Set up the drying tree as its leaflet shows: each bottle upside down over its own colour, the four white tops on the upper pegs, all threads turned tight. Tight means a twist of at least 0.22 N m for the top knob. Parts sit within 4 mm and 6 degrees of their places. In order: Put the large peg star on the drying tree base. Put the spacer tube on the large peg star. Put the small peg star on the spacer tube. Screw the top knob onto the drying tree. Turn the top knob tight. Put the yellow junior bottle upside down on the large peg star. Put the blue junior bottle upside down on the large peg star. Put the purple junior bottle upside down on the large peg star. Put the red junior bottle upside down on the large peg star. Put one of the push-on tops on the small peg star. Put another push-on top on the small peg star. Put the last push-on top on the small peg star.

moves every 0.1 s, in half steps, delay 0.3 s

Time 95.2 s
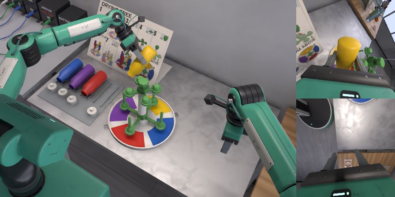C551 R570704370500600500540500592060e584649278 L509729482560568457491452412055e396692456

L526478481500520468500
L524480477500522468500
L520486475501522469500
L516490471499522470500
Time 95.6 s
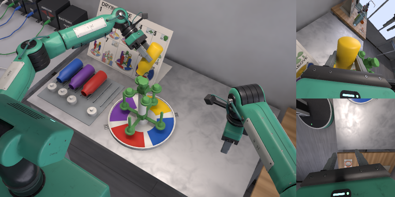C551 R570704370500600500540500592060e584649278 L517723479566551445463458417055e405699455

L512494468498522469500
L506500467499520470500
L504504466500518475500
L499504473500514479500
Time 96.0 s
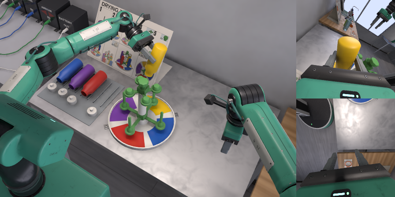C551 R570704370500600500540500592060e584648278 L521720474566537435444468424055e410703453

L498504480499508487500
L497504486500506491500
L496502489
L496500493501502497500
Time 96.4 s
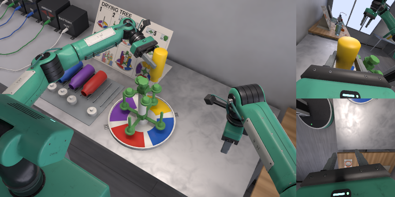C551 R570704370500600500540500592060e584649278 L523721468563525426429480432055e414709451

L498500497501502497500
hold
hold
hold
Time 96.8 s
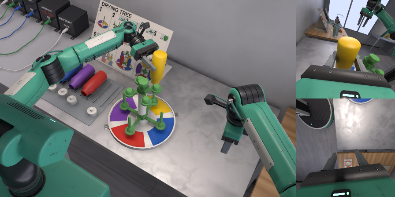C551 R570704370500600500540500592060e584649278 L523722466562522425426483435055e414711450

L495496498
hold
hold
hold
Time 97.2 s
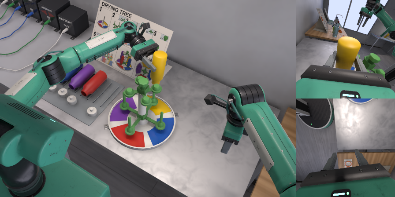C551 R570704370500600500540500592060e584649278 L523722466561521424426483435055e415711450

L494508494
L492518491498498501500
L493532492
L494544494
L495556496
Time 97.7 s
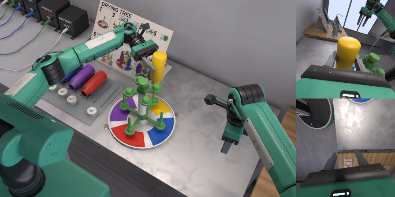C551 R570704370500600500540500592060e584649278 L522724465562521424426483435055e413712450

L496560497
L493562492505500497500
L491556489511500491500
L487546485516500488500
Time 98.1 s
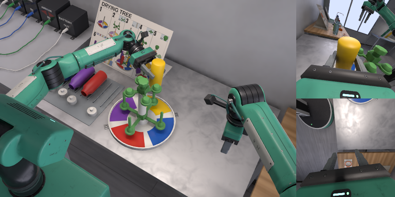C551 R570704370500600500540500592060e584649278 L522735464562521424426482435055e414718449

L486538483519500489500
L488530486516500491500
L491526492509500495500
L495520496
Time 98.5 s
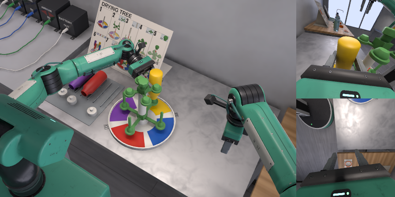C551 R570704370500600500540500592060e584649278 L520745462563524426425493434055e411723448

L496518497500500500500
hold
hold
L497498499500500500500
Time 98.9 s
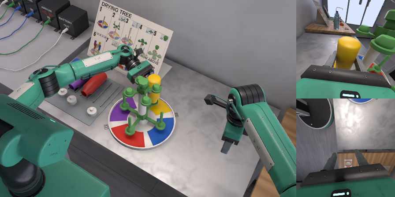C551 R570704370500600500540500592060e584649278 L520751460564525428425500434055e408726447

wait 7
L497498499500500500515
hold
hold
hold
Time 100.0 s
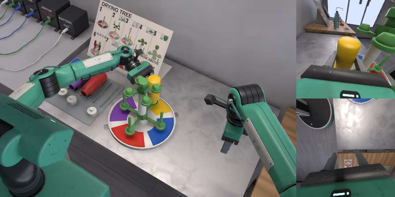C551 R570704370500600500540500592060e584649278 L520751460564525428425500433055e408727447

hold
hold
hold
hold
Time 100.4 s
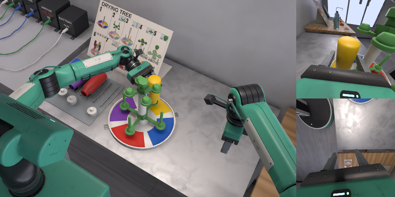C551 R570704370500600500540500592060e584649278 L520751460564525428425500433070e408727447

hold
hold
hold
L489496509
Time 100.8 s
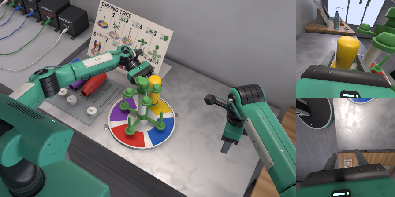C551 R570704370500600500540500592060e584649278 L520751460564525428425500433070e408727447

L477492520501500502500
L462486538
L451482548500500500491
L443482553500494504500
L439486550500490512500
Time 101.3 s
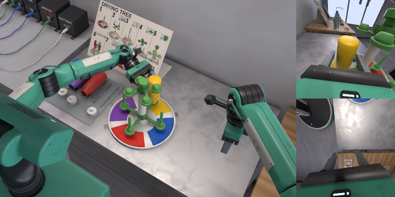C551 R570704370500600500540500592060e584649278 L518751463564525428425499433070e407726447

L438494544498484522500
L439500534497480527500
L442504531498476529500
L442506528498476529500
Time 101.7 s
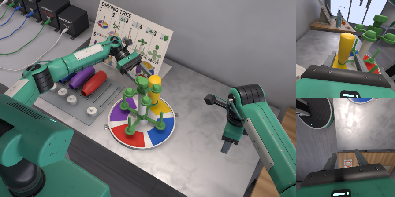C551 R570704370500600500540500592060e584649278 L506748474566528430428496430061e401722450

L444506527498476529500
L444504527496478530500
L443504525496478530500
L445506524498478529500e456464504
